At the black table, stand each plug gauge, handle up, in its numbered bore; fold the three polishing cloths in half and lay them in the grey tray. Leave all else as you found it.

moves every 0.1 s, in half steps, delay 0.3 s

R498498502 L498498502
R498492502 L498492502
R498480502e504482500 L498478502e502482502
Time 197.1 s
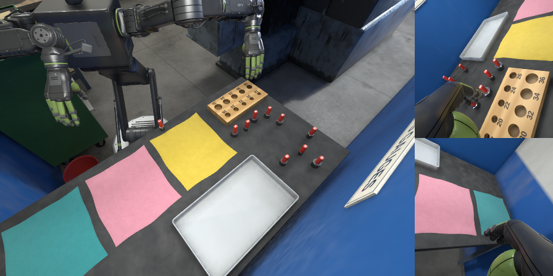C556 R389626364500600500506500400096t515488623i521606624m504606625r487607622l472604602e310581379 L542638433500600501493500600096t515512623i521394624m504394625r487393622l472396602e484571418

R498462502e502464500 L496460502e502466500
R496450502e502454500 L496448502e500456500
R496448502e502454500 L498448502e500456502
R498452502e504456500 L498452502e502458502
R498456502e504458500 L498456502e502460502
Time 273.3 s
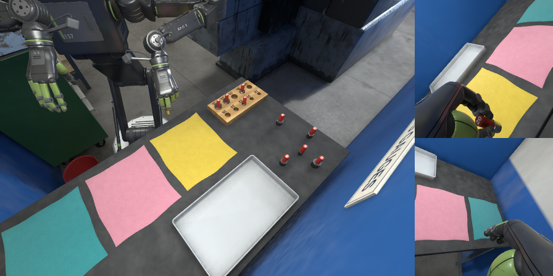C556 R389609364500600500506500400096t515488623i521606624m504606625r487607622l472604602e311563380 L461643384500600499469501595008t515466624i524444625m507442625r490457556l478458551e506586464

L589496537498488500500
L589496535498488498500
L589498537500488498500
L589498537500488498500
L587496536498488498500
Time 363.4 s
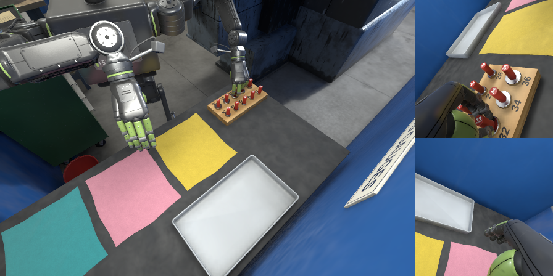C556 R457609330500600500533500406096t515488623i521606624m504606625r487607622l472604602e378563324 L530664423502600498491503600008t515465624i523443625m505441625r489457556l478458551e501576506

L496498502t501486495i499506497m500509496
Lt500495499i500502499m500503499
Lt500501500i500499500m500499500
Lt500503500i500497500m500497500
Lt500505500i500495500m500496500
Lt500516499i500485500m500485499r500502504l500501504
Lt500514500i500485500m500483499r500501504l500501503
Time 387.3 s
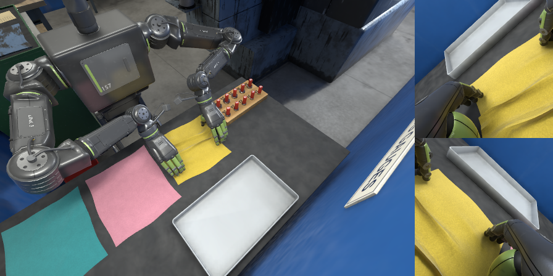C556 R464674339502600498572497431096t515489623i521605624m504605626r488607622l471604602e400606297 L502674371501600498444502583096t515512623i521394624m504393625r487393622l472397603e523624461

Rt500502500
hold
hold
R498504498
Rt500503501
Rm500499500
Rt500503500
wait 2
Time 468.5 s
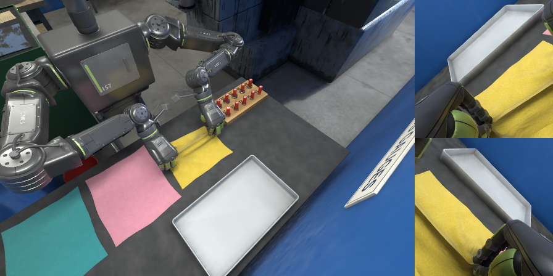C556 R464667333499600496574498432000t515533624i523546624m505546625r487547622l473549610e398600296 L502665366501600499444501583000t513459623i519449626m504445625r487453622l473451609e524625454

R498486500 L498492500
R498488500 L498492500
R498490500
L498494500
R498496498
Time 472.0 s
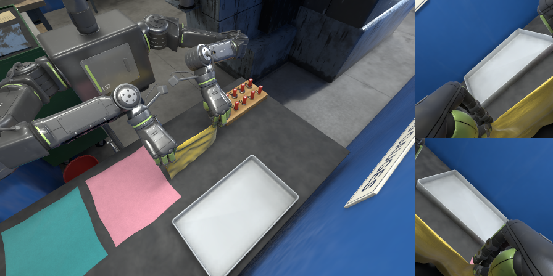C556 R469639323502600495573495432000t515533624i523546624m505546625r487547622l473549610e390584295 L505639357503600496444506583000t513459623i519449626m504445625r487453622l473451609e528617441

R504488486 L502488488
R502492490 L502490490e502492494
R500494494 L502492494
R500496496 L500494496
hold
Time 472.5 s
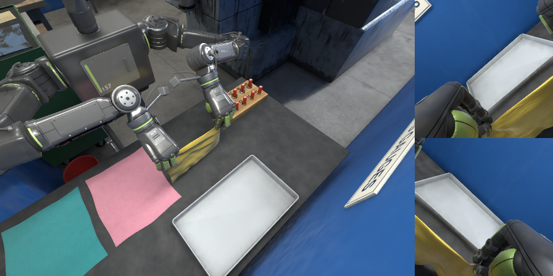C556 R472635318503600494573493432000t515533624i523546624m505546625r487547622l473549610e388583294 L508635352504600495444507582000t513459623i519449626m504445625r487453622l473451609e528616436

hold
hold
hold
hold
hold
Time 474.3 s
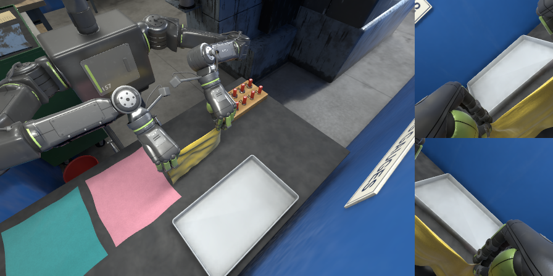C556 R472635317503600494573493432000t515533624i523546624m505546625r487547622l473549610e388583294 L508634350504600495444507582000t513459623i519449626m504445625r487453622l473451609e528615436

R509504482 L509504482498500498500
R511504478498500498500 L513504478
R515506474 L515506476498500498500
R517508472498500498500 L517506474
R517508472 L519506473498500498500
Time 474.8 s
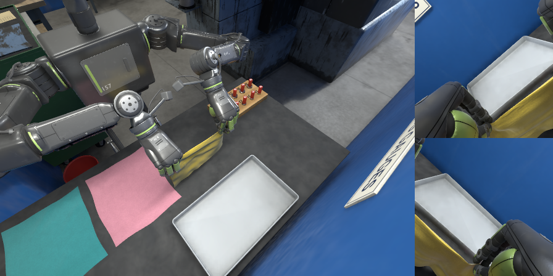C556 R474636313504600493573493432000t515533624i523546624m505546625r487547622l473549610e388584294 L511636347505600494444508582000t513459623i519449626m504446625r487453622l473451609e528616434

R517508470498500498500 L519508471
R517508468498500496500 L517508468496500498500
R517508468 L519508471
R517508470498500498500 L519508471498500498500
R519510473498500498500 L519508471498500498500
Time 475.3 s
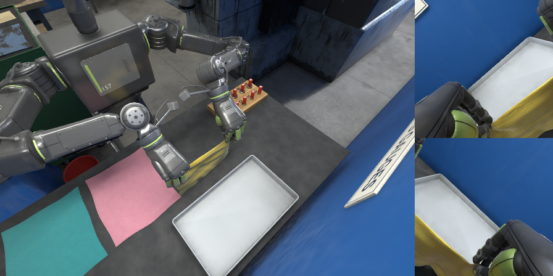C556 R480638305505600492572490432000t515533624i523546624m505546625r487547622l473549610e389587294 L516638339506600492444509582000t513459623i519449626m504446625r487453622l473451609e527617430

R519510473498500496500 L519510473498500498500
R517512472 L519512473496500498500
R517514472498500498500 L519514473
R519514473496500498500 L517514474498500498500
R519514473 L519514475496500498500
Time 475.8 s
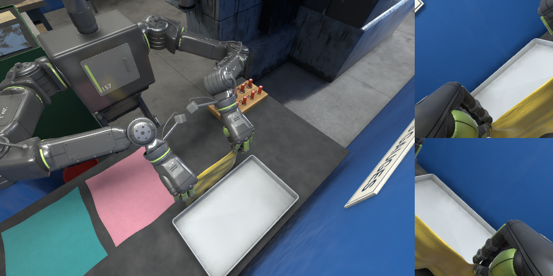C556 R486642297508599490572488432000t515533624i523546624m505546625r487547622l473549610e391590294 L522641331507599491444512582000t513459623i519449626m504446625r487453622l473451609e526619426

R519516475498500498500 L519516475e496502488
R517518476498500496500 L519518475498500498500
R517518476 L519516477
R517520476498500498500 L519520477498500498500
R519520477498500498500 L519518477496500498500
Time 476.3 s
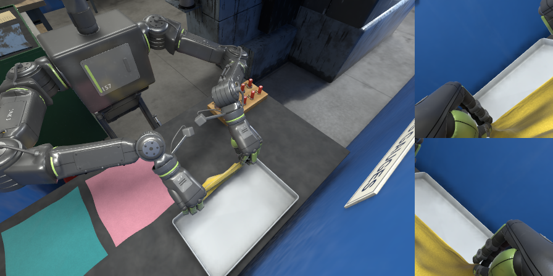C556 R491646289509599488572486432000t515533624i523546624m505546625r487547622l473549610e394593295 L528646323508599488445514582000t513459623i519449626m504446625r487453622l473451609e525621422

R519518477498500498500 L519518479
R517518474498500498500 L519520477498500498500
R517518476498500496500 L519520477498500498500
R517518476 L519520477496500498500
R517520476498500498500 L517518476
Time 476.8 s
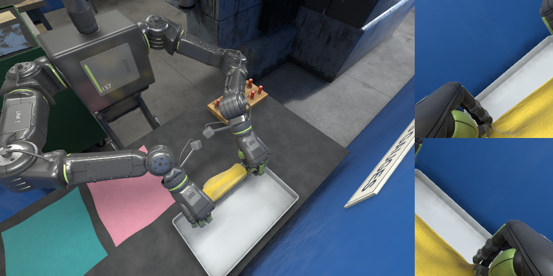C556 R497652282510599487572484432000t515533624i523546624m505546625r487547622l473549610e398597296 L534652316509599486445516582000t513459623i519449626m504446625r487453622l473451609e523623418

R519520477496500498500 L519520479498498498500
R517520476 L519520479498498498500
R517522478498500498500 L517520478498500498500
R517522478498500496500 L517520478496500498500
R517522478 L517522478496500498500
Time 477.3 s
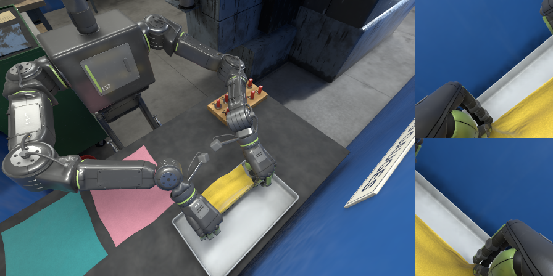C556 R503658275512598485572481433000t515533624i523546624m505546625r487547622l473549610e403602298 L540658309510598485445519581000t513459623i519449626m504446624r487453622l473451609e521625413

R515522478498500498500 L517522478498500498500
R517520478496500498500 L517522478498500496500
R517520476 L517520478
R517516478498500498500 L517516480498500498500
R515512480498500496500 L515512480
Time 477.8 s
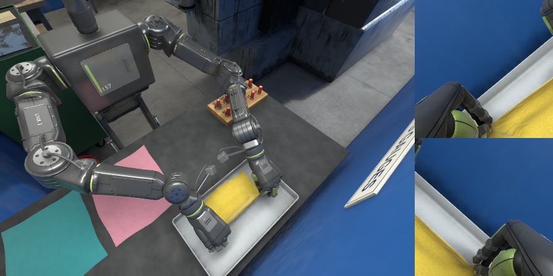C556 R508665269514598484571479433000t515533624i523546624m505546625r487547622l473549610e408607302 L545665303512598483445521581000t513459623i519449626m504446624r487453622l473451609e518627407

R511508482 L512508482498500498500
R508506486 L510506486
R506506490 L508504490
R504504492498500500500 L508502492498500500500
R502500494 L504500494
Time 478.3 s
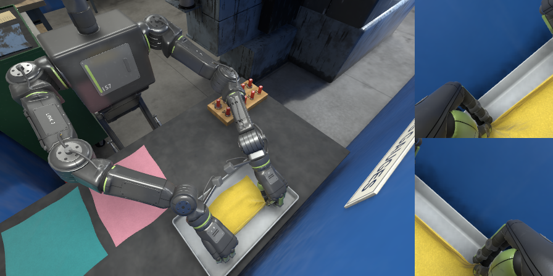C556 R513669263516597483571477433000t515533624i523546624m505546625r487547622l473549610e415612307 L550670297513597481446523581000t513459623i519449626m504446624r487453622l473451609e514628401

R500498498 L500498496
hold
hold
hold
hold
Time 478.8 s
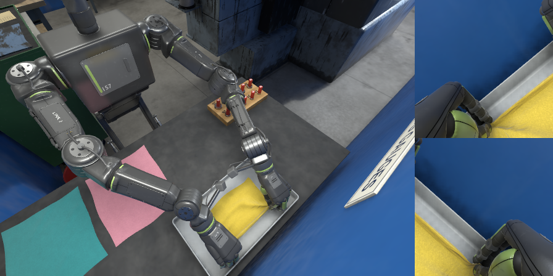C556 R515671260516597482571476434000t515533624i523546624m505546625r487547622l473549610e419614311 L552671294513597480446524581000t513459623i519449626m504446624r487453622l473451609e512627398

hold
L498498504
R494496504
hold
L498496502
hold
Rt502516495i497492497
Rt501509497i498500499m499504499r499507501l499505500 Lt503495498i501505498m500497500r499493501l498493501
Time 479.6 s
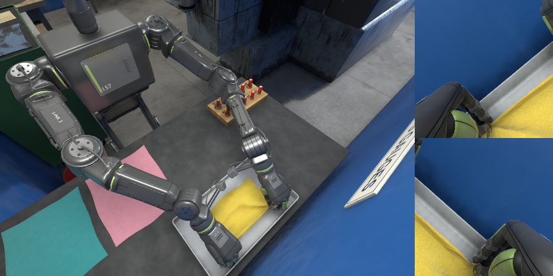C556 R515671261516597482571476434000t515533624i523546624m505546625r487547622l473549610e419614311 L552671294513597480446524581000t513459623i519449626m504446624r487453622l473451609e513628398

Rt501495500i500514502m499517501r499520502l497519501 Lt502510501i502489501m500487501r499480502l498481502
Rt501486501i501528502m499526501r499528501l499523501 Lt502521502i501480500m500483501r498472501l500474500
Rt501483501i499526501m500520501r500519500l501520499 Lt502523502i500479500r501481500
Rt500488501i498515500m500512500r501508499l502511499 Lt500515501i500485499m500490500r502493498
Rt500492500i499506499m500513500r501505498l501506499 Lt500506500r502496498l501495499
Rm500514500r501503499 Lt500501500
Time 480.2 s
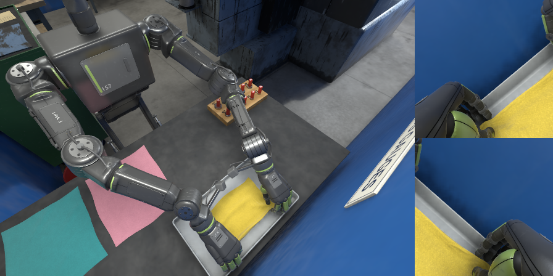C556 R515671261516597482571476434022t515527624i523564626m504563625r486569623l471569611e419614311 L552671295513597480446524581023t515472624i521436626m504432625r486431623l471430610e513627398

Rt500495500m500514501 Lr500497500
Ri500501500m500512501
hold
Rt500498500m500509502
hold
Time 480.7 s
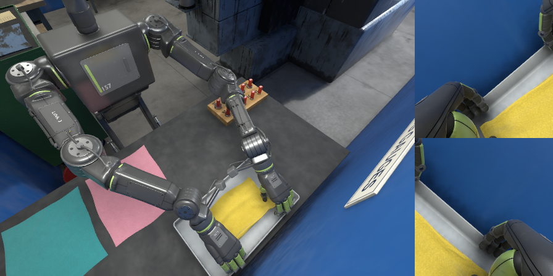C556 R515670261516597482571476434042t515518624i521575625m504575624r487576622l472577610e419613311 L552671295513597480446524581041t515481625i521425625m504425625r488424622l473422609e512627398

Lt500501500
R496500500m500506502 L498496500
R498498500 L498494500
R498494500t500499501m500505502 L500492500
R498490502 L498488500
R496484502t500501501m500502501 L498482502
R494478504t500502500m499500500 L496478504
R494474506m500496499 L494474504
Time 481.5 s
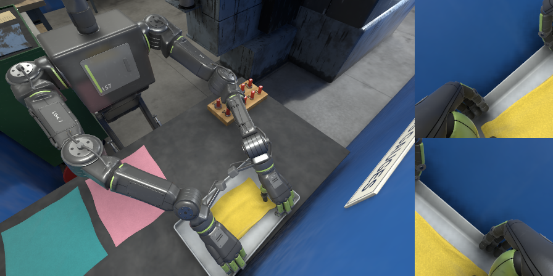C556 R515670260516597482571476434046t515516625i521575626m504580626r487576622l472577609e419613311 L553670294513597480446524581042t515482625i521425625m504425625r488424622l473422609e512627397

R492472508m500494499 L492472504e506486500
R490470506m500495499 L492470506e508484502
R486468508 L488470508
R486470512 L486470510
R488482506 L490480508
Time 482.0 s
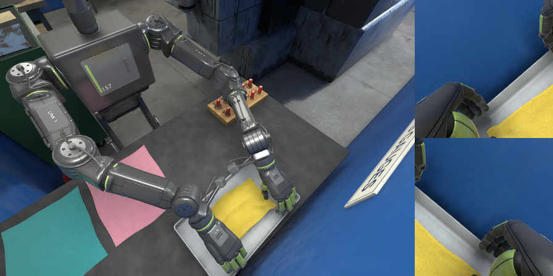C556 R515664261516597482571476434043t515518625i521575626m504577626r487576622l472577609e417610309 L552664295513597480446524581042t515482625i521425625m504425625r488424622l473422609e514625399

R494492504
hold
hold
hold
hold
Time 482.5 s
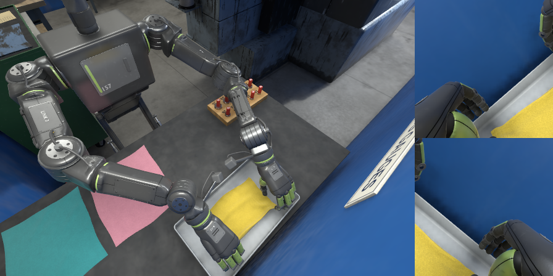C556 R513660262516597482571476434042t515518625i521575626m504575626r488576622l472577609e413606305 L550660296513597480446524581042t515482625i521425625m504425625r488424622l473422609e516623401

R490496504 L490496502
R482496505 L484496506
R474492507 L474494507
R464490509502500500500 L466490509502500500500
R454488511502500502500 L454488513504500500500
R444488514502500504500 L444488514504500502500
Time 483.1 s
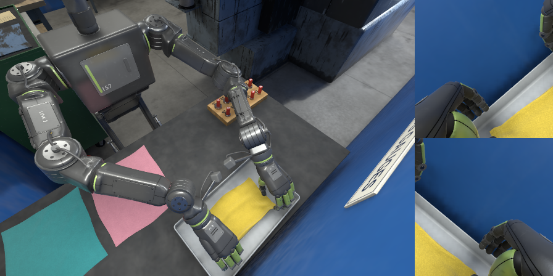C556 R511659262516597482571476434042t515518625i521575626m504575626r488576622l472577609e411606304 L549660296513597480446524581042t515482625i521425625m504425625r488424622l473422609e516623401

R431486518504500504500 L435486518504500502500
R423484520 L427484520504500502500
R421484522504498504500 L423484520504500502500e502498502
R421484522504498504500 L419484520506500504500
R421486522504500504500 L421486522
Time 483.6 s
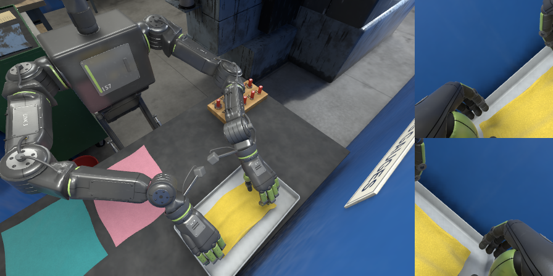C556 R498657266514598483571478433042t515518625i521575626m504575626r488576622l472577609e398601296 L536657300513598483446521581042t515482625i521425625m504425625r488424622l473422609e517625405

R419490524504500504500 L421490522504502502500
R419494526504500506500 L421494522506502502500
R421498526504500506500 L421498524506500504500
R423500526504500504500 L421500524506500504500e490504486
R423502526504498504500 L423502524e490502484
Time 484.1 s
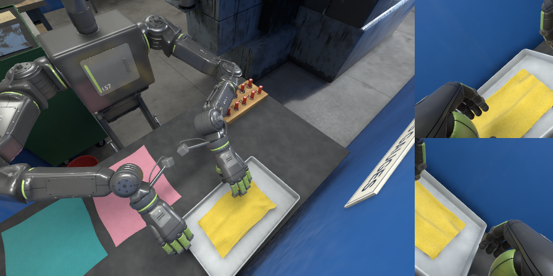C556 R477653271512598486572482433042t515518625i521575626m504575626r488576622l472577609e377597290 L515654305511598486445518582042t515482625i521425625m504425625r488424622l473422609e517626405

R421502526504498504500 L423500524504502502500
R421502528504500506500 L423502526506500502500
R423500528 L423500524506500502500
R423500526504500504500 L423502524506500502500
R423500526504500504500 L423502526504502502500
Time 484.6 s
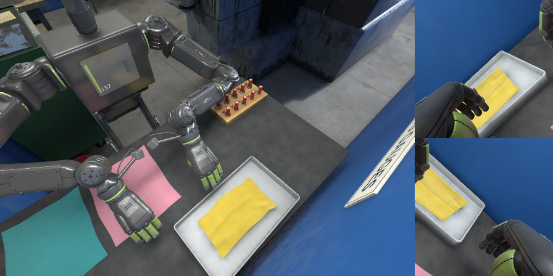C556 R455654278508599489573487433042t515518625i521575626m504575626r488576622l472577609e357597290 L493654311508599490445513583042t515482625i521425625m504425625r488424622l473422609e514627401

R423502528504498504500 L421502526504502502500
R423504528504498504500e429500528 L421504526506500504500e473498465
R425506528502500506500 L425506524e479480463
R429514528502500506500 L431514524504500502500e485472468
R437526526504500504500 L437526524506500502500e485472470
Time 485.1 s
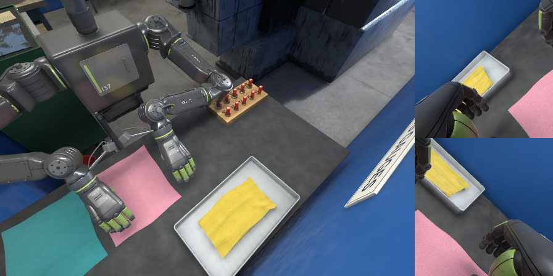C556 R433655285505600492574491433042t515518625i521575626m504575626r488576622l472577609e337598295 L472655318507600494446508584042t515482625i521425625m504425625r488424622l473422609e508631393

R449534523 L449534523e485482476
R461536519502500504500 L461534519504502502500e484502486
R474530515 L472530515e486514494
R482524513502500502500 L480524511502500502500e488514496
R486518510 L488518510
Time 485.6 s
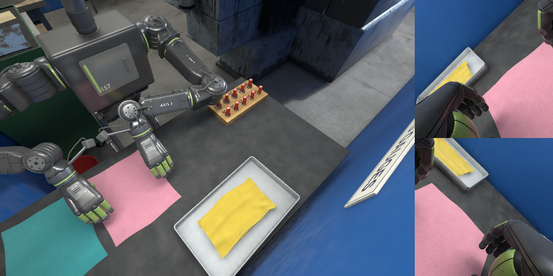C556 R415661292501600494574495433042t515518625i521575626m504575626r488576622l472577609e321600303 L453661324505600498445504583042t515482625i521425625m504425625r488424622l473422609e503625384

R492510506 L492510506
R496502504 L496502504
hold
hold
hold
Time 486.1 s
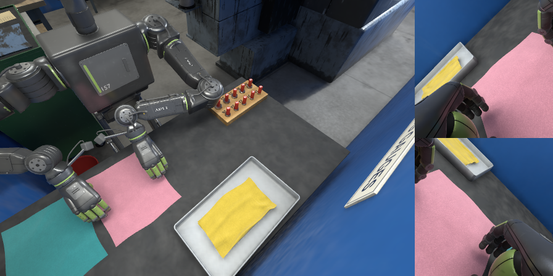C556 R410668294500600495574497433042t515518625i521575626m504575626r488576622l472577609e317602306 L448668326504600500445502584042t515482625i521425625m504425625r488424622l473422609e500628383

L500498502
hold
R504498504 L502498502
R506498504
R504498502
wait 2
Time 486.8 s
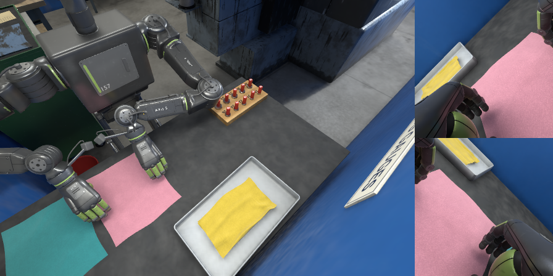C556 R410668294500600495574497433042t515518625i521575626m504575626r488576622l472577609e317602306 L448668326504600500445502584042t515482625i521425625m504425625r488424622l473422609e500628383

R500500502 L500500502
R500502504 L500504502
R500506504 L500508502500500502500
R500510502 L500510502
R500514502502500500500 L500514502
R500514504 L500516502
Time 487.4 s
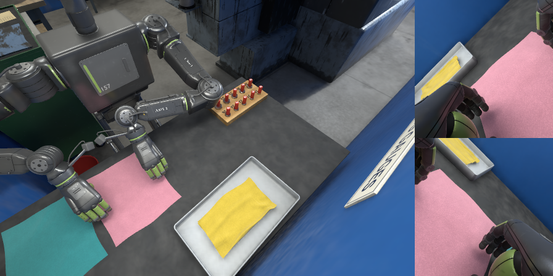C556 R410668294500600495574497433042t515518625i521575626m504575626r488576622l472577609e318602305 L448669326504600500445502584042t515482625i521425625m504425625r488424622l473422609e500629384

R502512504 L502514502
R502510502 L502510502
R500506502 L500506502
R500502502 L500504502
hold
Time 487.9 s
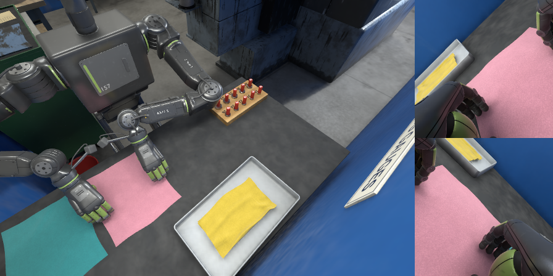C556 R410672294500600496574498433042t515518625i521575626m504575626r488576622l472577609e319603305 L448673326503600500445501584042t515482625i521425625m504425625r488424622l473422609e500631385

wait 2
R500500502 L500500502
L500502502
R500502504 L500506504
R500504502 L500508504
R500504502 Lt501500500
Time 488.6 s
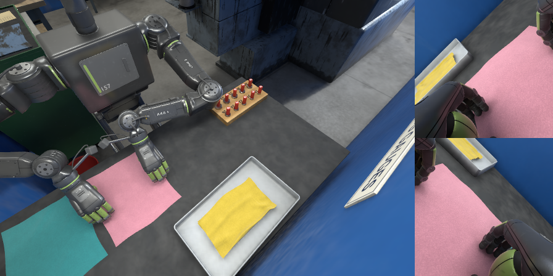C556 R410673294500600496574498433042t515518625i521575626m504575626r488576622l472577609e319603305 L448674326503600500445501584042t515482625i521425625m504425625r488424622l473422609e500631385

hold
Rt501500500 L502506502500500500500
hold
hold
hold
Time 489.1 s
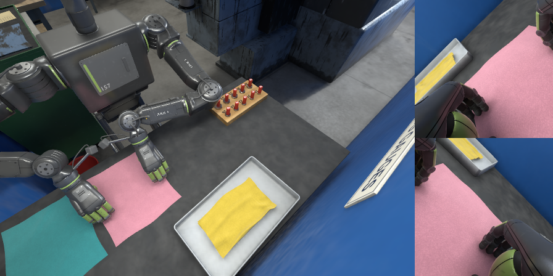C556 R410673294499600497574498433042t514518625i521575626m504575626r488576622l472577609e319603304 L448674326503600500445501584042t515481624i521425625m504424625r488424622l473422609e500632385

Lm501500500
Rt501501500
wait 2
Rt501505500i500495500m500494500r500494500l500496500 Lt501495500i500505500m500505500r500505500l500506500
hold
Ri500494500m500494500r500494500l500496500 Lt500495500i500505500r500505500l500505500
Rt501505500i500494500m500494500r500494500l500496500 Li500505500m500505500r500505500l500505500
R502502500t501506500i500494500m500494500r500494500l500495500 Lt501495500i500505500m500505500r500505500l500505500
Ri500494500m500494500r500494500l500495500 L502506502t501499500i500505500m500505500r500505500l500505500
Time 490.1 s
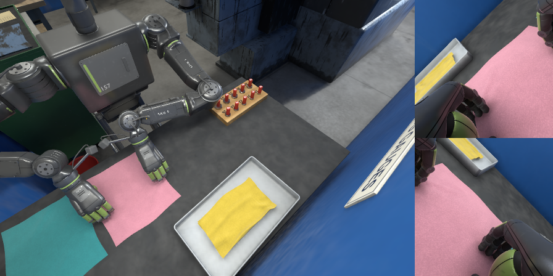C556 R410674295499600497574498433036t514519625i521571626m504570626r488571622l472574609e319603304 L448674326502600500446501584037t515481624i521429625m504428625r488429622l472427609e500632385

Rt501502500i500494500m500494500r500494500l500495500 Li500505500m500505500r500505500l500505500
Ri500494500m500494500r500494500l500494500 Li500505500m500506500r500505500l500505500
Ri500494500m500494500r500494500l500494500 Li500506500r500505500l500505500
Ri500494500m500494500r500494500l500494500 Li500506500m499501500r500505500l500505500
Ri500494500m500494500r500494500l500494500 Li500506500r500505500l500505500
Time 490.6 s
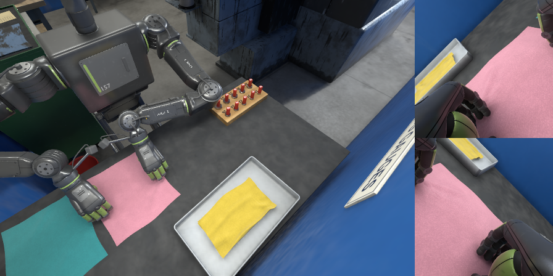C556 R410673295499600497574498433027t514520625i521562626m504561626r488562622l472567610e319603304 L448674326502600500446501584032t514481625i521436626m504432626r488436622l472435609e500632385

Ri500493499m500494499r500494499l500494500 Li500506500m500500499r500505500l500505500
Ri500493499m500494499r500494499l501494500 Li500507500r500505500l500505500
Ri500493499m500494500r500494500l501494500 Lt501495500i500503499m500502500r500502500l500501500
Ri500495499m500495500l500494500 Lt501489498i500506497m500504499r500501500l501500500
Rt501514498i499497499m500499499l500495499 L500506506t501482497i499510496m500506499r500501500l501500500
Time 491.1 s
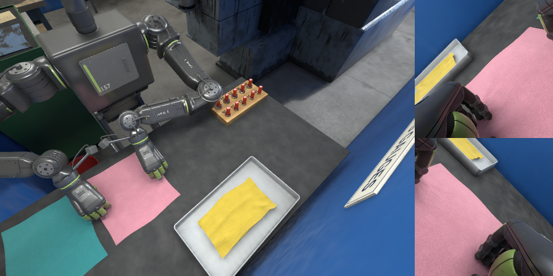C556 R410673294499600497574498433018t514519625i521553626m504552625r487552622l472557610e319603304 L448674325503600500445502584028t515481625i521443627m504433625r488444622l472443609e500632385

Rt502522496i499494498m501497498 Lt501481495i499513495m500506498l500502500
Rt502528494i499492497m501496498 L500506506r500502500
Lt501491498i500508498m500504500r500503500l500503500
R500500502i499493497m500496499 L500504504t501494499i500506498m500503500
R500502502t502513496 Li500507498m500503500r500503500l500503500
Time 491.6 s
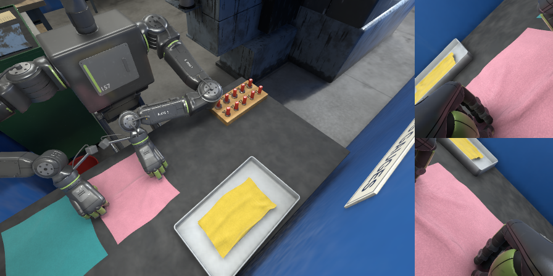C556 R410674294499600497574498433000t515531623i521544624m504546624r487547622l472549609e319603304 L448674326503600500445502584002t516463621i520451624m504440624r488446622l472445609e500632385

R500498502 L500498502500500500500t499502503i500501501m500502502r500504500l500504500
Lt499501503m500502502l500504500
Lt500499502m500503501
Rt502513496 Lt500495500m500505500
Lt500494500m500505500
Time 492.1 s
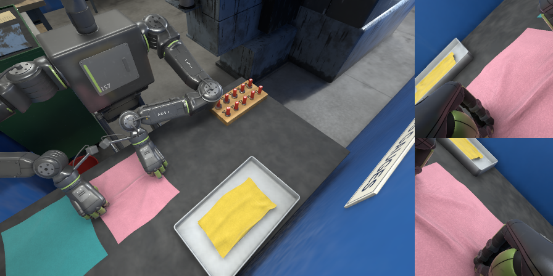C556 R410674294499600496574498433000t514537623i521545624m504543624r487547622l472549609e319603304 L449674326503600500445502584001t515464623i521452625m504444625r488451622l472449609e500632385

Lt500493500m500506500
R500494502 L500500504t500492499m500501499
R500492502 L500496504t501491499
R502490502 L500494504t501493498i500503499m500503499
R502488504 L500490504t502488496i499507498m500505499
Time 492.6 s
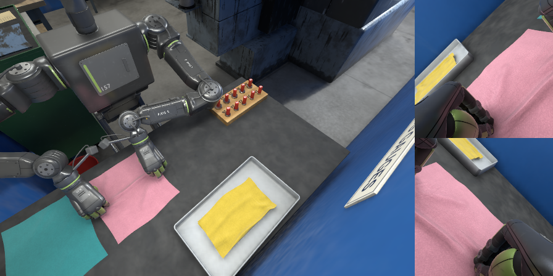C556 R410674294499600497574498433000t515537623i521545624m504543624r487547622l472549609e319603304 L449674325503600499445502584000t514462626i521452625m504448627r488453622l472451609e500632385

R500488504 L500488504t502482492i499511496m500506498
R500488502 L500488502t503481492i498512495m501505498
R500490502 L500490502m501504498
hold
R500496504i499495498m500502499r500504500l500502501 L500496502
